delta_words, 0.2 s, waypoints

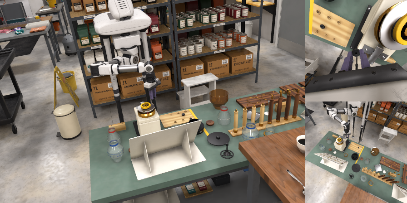R -102 880 1674, 0 100 1, -63 1 -78, 22. Base. Camera 1117, -6 48 88, 99 12 0

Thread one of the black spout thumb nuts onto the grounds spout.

R left 27 up 7 near 14 ccw 10 close 22 B500500500
